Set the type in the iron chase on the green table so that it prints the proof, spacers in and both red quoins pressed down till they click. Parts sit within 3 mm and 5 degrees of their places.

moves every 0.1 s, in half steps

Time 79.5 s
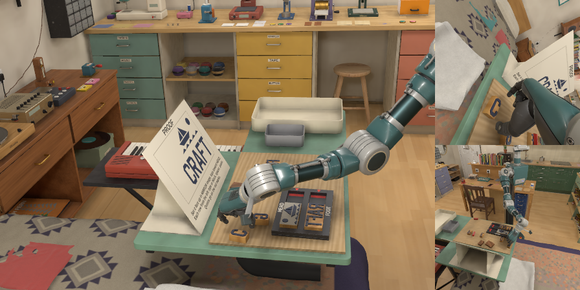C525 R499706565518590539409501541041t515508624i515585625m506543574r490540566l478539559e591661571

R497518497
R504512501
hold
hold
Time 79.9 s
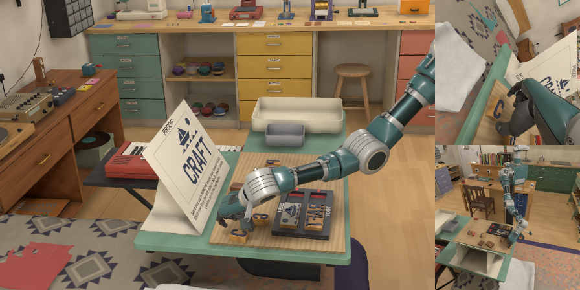C525 R499708565517590539409500541041t515508624i515585625m506543574r490540566l478539559e590660571

hold
R504502501
R505506504
R505514504500502500500
R505520504
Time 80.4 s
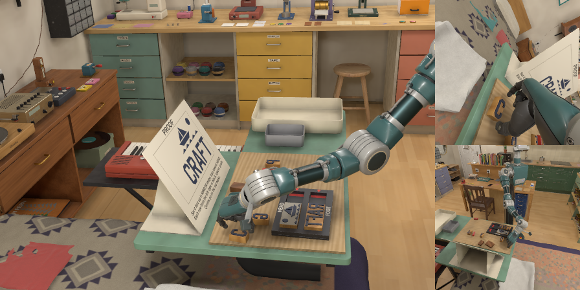C525 R500710565518590539409500541041t515508624i515585625m506543574r490540566l478539559e590661571

R504522501
R504520500
R503512499
R503506499
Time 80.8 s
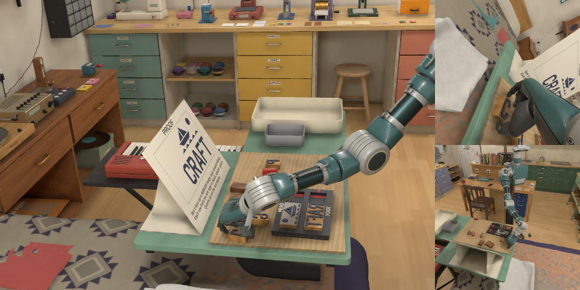C525 R500714566518590539409500541041t515508624i515585625m506543574r490540566l478539559e590660570

hold
R504500500
hold
hold
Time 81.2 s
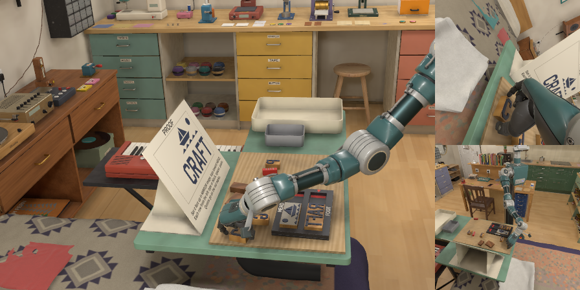C525 R500715565518590539409500541041t515508624i515585625m506543574r490540566l478539559e590660570

Rt501503500i500496500
Rt501508500i500491500
Rt500501500i500498500
Rt500506500i500494500m500500499r500500499
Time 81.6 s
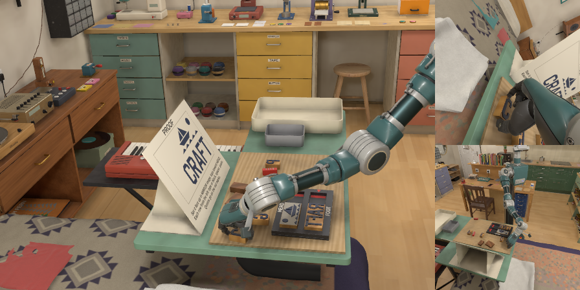C525 R500715565518590539409500541034t515513624i515580625m506543574r490540566l478539559e590660570

Rt499500500i500498500m500500501r500499500
Rt500503500i500495500m500500501
Rt500504500i500496500
Rt501512499i501489499m500500497r500501498l501500498
Rt502520497i502482497r500500497
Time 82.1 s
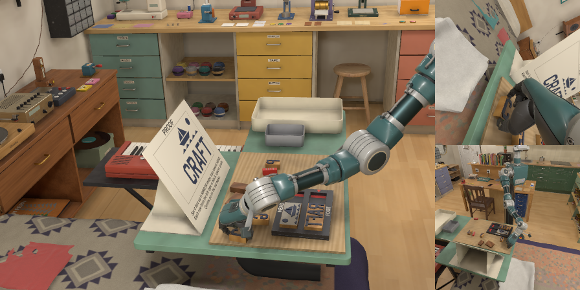C525 R500715565518590539409500541030t515515624i515576625m506543573r490540565l479540558e590660570

Rt502520496i502481496m500500497r500500497l501500497
Rt502522496i502479495m500500497r500500497
Rm500500497r500500497l500500498
Rt501521496m500500497r500500497l500500498
Rm500500497r500500497l500500498
hold
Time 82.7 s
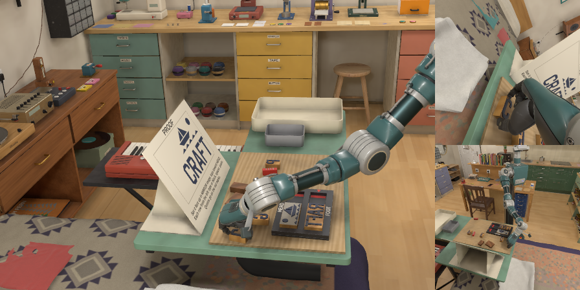C525 R500715565518590539409500541029t515516624i515576625m506543567r490540559l479540554e590660570

Rm500500497r500501498l500501498
R503496499
R504486500
R504472500m500501498r500501499l500501499
